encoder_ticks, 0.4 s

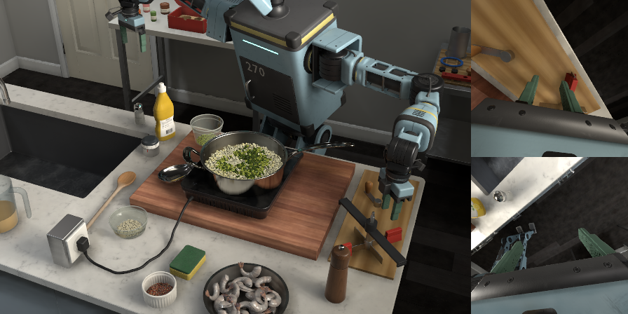R joints 27 105 4 111 110 -98 22, 339 -486 250, 0 0 -100, 0 -100 0, 110. L joints 99 100 -90 86 -88 83 -42, 300 684 72, 2 -1 -100, 47 88 0, 42. Torso joints 480. Base. Camera 1527 1280 1152, -58 -59 -57, -71 71 0
2350,3245,2097,3315,3295,933,2299,110,3180,3183,1024,3031,1048,2988,1574,42,480,0,0,2048

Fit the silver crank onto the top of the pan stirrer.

2353,3246,2099,3315,3296,932,2299,110,3141,3318,1037,3278,1040,2959,1598,47,479,0,0,2048
